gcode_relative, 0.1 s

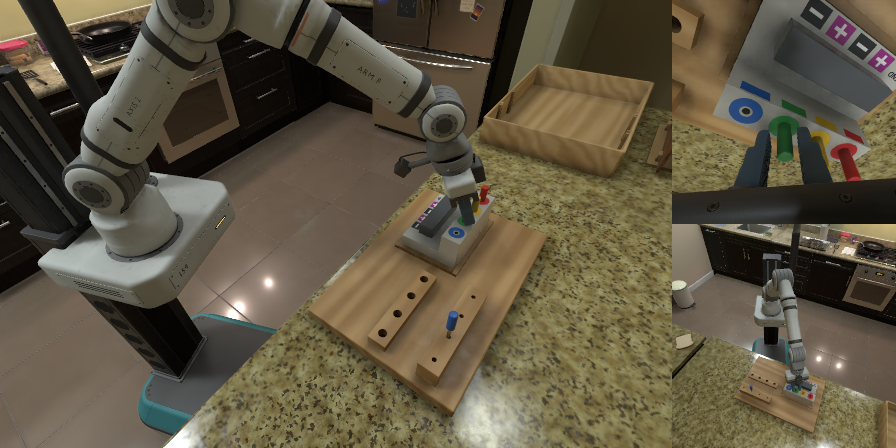R 733 158 128, 34 8 -94, -23 97 0, 24. Camera 665 -398 601, -25 68 -69, 96 29 -7

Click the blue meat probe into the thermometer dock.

G91 G1 X0.2 Y0.0 Z5.7
